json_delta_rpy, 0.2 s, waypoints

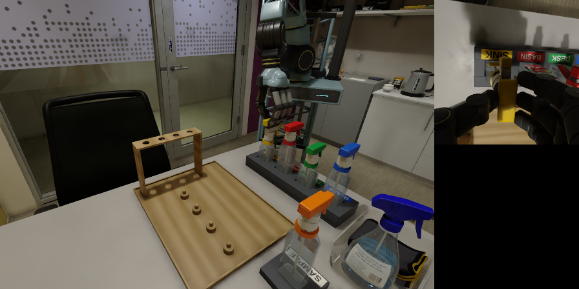R 529 -44 217, 12 15 -98, 55 81 19, 19, tips 0 -21 174, 30 22 177, 0 21 177, -30 21 177. Base. Camera 1329 19 508, -84 -29 -47, -33 94 2

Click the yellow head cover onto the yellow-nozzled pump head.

{"arm": {"position": {"x": -2.6, "y": -2.9, "z": -8.3}, "rotation": {"roll": 4.6, "pitch": -3.1, "yaw": -0.2}, "grip": 0.03, "thumb": {"thumb_x": 0.0, "thumb_y": 13.4, "thumb_z": -5.0}, "index": {"index_x": 0.0, "index_y": -7.4, "index_z": -2.8}, "middle": {"middle_x": 0.0, "middle_y": -7.8, "middle_z": -2.5}, "ring": {"ring_x": 0.0, "ring_y": -7.9, "ring_z": -2.6}}}
